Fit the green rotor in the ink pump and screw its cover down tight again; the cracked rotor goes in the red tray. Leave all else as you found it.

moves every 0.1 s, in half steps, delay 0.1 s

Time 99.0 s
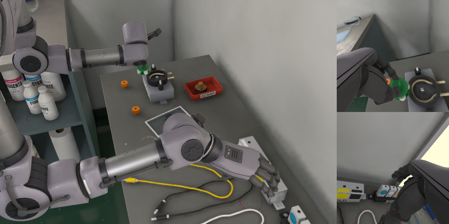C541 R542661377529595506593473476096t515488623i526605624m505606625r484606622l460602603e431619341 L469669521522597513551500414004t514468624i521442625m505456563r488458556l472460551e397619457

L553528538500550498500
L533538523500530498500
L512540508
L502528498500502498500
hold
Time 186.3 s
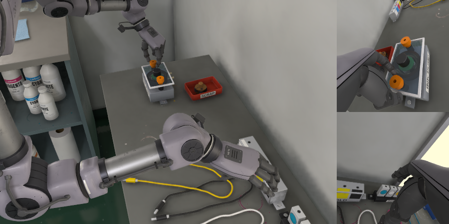C541 R542661377529596506593473476096t515488623i526605624m505606625r484606622l460602603e431619341 L476682542498600501414498551023t514479624i523426625m505457571r488458561l473461555e407600508

L498500500500404496500m500500502r500501504l500501504
L498500500502408498500m500500502
L498500500502410498500
L498500498502408496500
L498500500504406498500r500500501
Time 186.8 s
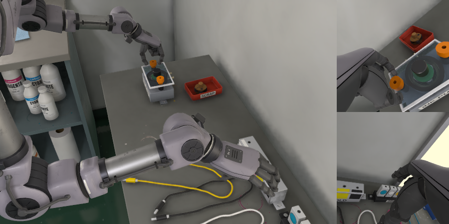C541 R542661377529595506593473476096t515488623i526605624m505606625r484606622l460602603e431619341 L475682541499600499405498468022t514479624i523427625m505457574r489460565l473463560e388606497

L500500498504406500500
L500502498502402500500
L500500498502394500500
L500500498504392502500
L502500498504394502500
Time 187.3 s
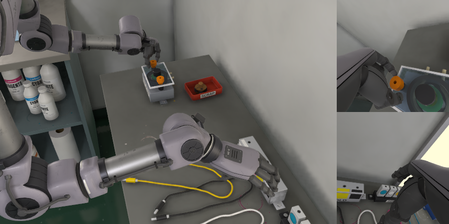C541 R542661377529595506593473476096t515488623i526605624m505606625r484606622l460602603e431619342 L475682541500600499457499410022t514479624i523427625m505457574r489460566l473463560e395614481

L502500498502392502500
L500500498502392502500
L502500496502406502500
L502498496502428502500
L500498498500456502500
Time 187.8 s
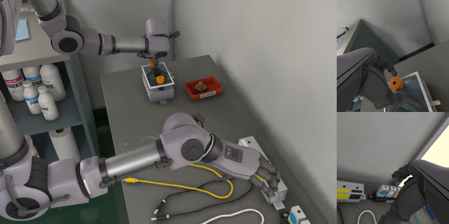C541 R542661377529595506593473476096t515488623i526605624m505606625r484606622l460602603e431619342 L476682540501600500553500415022t514479624i523427625m505457574r489460566l473463560e419615476

L500500500500480502500
hold
L500500500500500502500
Li500499500
Lt501497500i500503500
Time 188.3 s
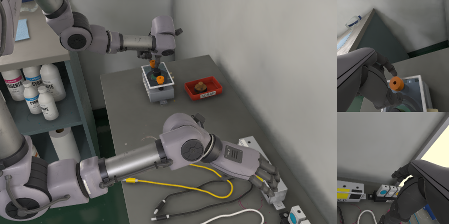C541 R542661377529595506593473476096t515488623i526605624m505606625r484606622l460602603e431619341 L475682540500600500565500424022t514479624i523427625m505457574r489460566l473463560e426613477

Lt501496500i500504500
L500500500500502500500t501496500
Lt500496500i500504500
L500500500500504500500t500497500i500504500
L500500500500508500500t500499500i500502500
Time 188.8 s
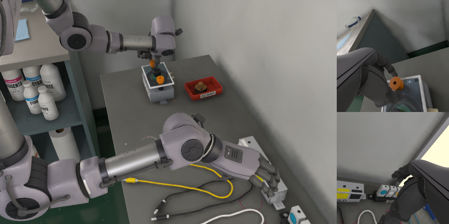C541 R542661377529595506593473476096t515488623i526605624m505606625r484606622l460602603e431619341 L475682540499600500564500423015t515474624i522432625m505457574r489460566l473463560e425613477

L498500500500522500500t500494499i499506499m500500499r500500499l500500499
L498500500500538500500t501486497i499513496m500500497r500500497l500500497
L498502502500562500500t501480494i498520493
L498502504498586500500m500500497r500500497l500500497
L498500504498604500500t503480494i499520493m500500497r500500497l500500498
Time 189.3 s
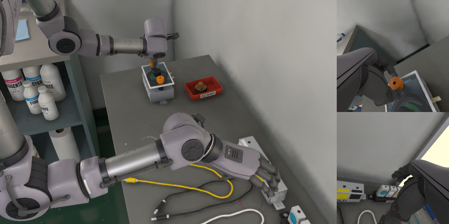C541 R542661377529595506593473476096t515488623i526605624m505606625r484606622l460602603e431619341 L476682540499600500532500405011t514471624i522435625m505457571r489460564l473463557e417615476

L498500504500606498500m500500497l500500498
L498500504500606498500m500500497r500500497l500500498
L498500504500606498500t504481494i499517494m500500497l500499498
L500500504500606500500t504483495i499516495m500500497r500499497l500499498
L500500504498600500500t503484495i499514495m500500497r500499497l500499498
